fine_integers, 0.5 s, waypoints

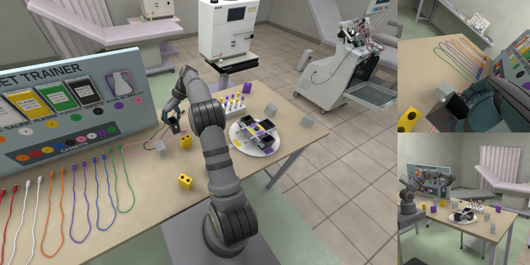R 527 -12 151, -14 0 -99, 1 100 0, 31, tips 13 17 104, 18 60 105, 3 61 105. Base. Camera 10 124 672, 58 -30 -76, -46 -89 0
52729,-1167,15057,-118,-30056,-15,3103,1263,1673,10434,1798,6010,10538,310,6061,10536,0,0,0

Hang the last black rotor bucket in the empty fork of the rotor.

52662,-1330,15122,-123,-30064,-39,1611,1375,3266,10071,1754,4942,10305,325,5488,10388,-4717,-8733,18
